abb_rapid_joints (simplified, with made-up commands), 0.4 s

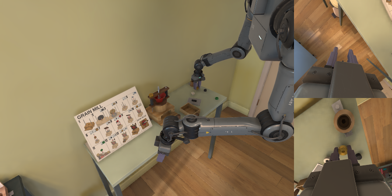R joints -3 21 31 53 -36 -56 51, 287 -550 29, 0 0 -100, -78 -63 0, 29. L joints -8 -1 3 97 3 -74 -3, 435 270 167, 26 2 -97, 6 -100 0, 34. Torso joints 705. Base. Camera 300 790 908, 25 -77 -59, -96 -25 -9
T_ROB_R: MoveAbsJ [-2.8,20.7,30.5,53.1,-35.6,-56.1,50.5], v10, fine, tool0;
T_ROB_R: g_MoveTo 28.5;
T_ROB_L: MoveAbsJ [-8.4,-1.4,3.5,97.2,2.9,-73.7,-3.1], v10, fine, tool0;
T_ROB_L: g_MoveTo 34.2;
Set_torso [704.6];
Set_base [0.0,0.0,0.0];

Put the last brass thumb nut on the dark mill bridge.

T_ROB_R: MoveAbsJ [-8.5,14.1,27.8,71.0,-34.7,-61.3,56.4], v200, fine, tool0;
T_ROB_R: g_MoveTo 18.4;
Set_base [-0.1,0.0,0.0];
